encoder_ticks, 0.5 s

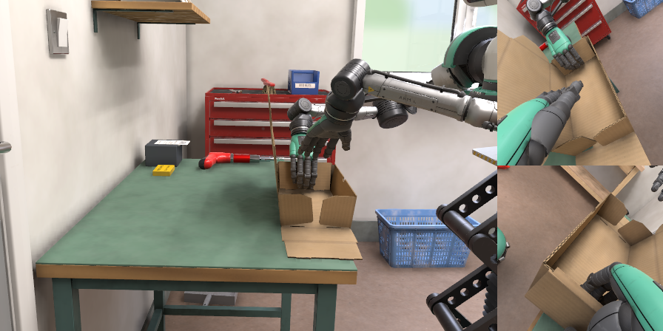R joints 55 34 -48 77 87 -81 -70, 522 -126 805, 1 -1 -100, -12 99 -1, 28, tips 15 25 124, 21 68 125, 4 68 126, -13 69 122, -27 71 110. L joints 59 59 -45 97 99 -77 -50, 496 226 921, 0 1 -100, -20 98 1, 29, tips 58 -103 75, 26 -141 100, 4 -152 103, -17 -144 98, -39 -121 88. Torso joints 234. Base. Camera 624 1189 1152, 5 -97 -22, -100 -6 2
2673,2431,1501,2928,3040,1129,1255,28,15,25,124,21,68,125,4,68,126,-13,69,122,-27,71,110,2715,2719,1531,3157,3178,1167,1479,29,58,-103,75,26,-141,100,4,-152,103,-17,-144,98,-39,-121,88,234,0,0,2048

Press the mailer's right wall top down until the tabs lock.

2673,2432,1502,2929,3040,1128,1256,27,14,25,125,21,67,125,4,68,126,-13,69,122,-27,71,110,2663,2656,1541,2980,3353,1141,1320,28,57,-104,75,26,-143,98,4,-153,102,-17,-144,98,-40,-122,86,234,0,0,2048
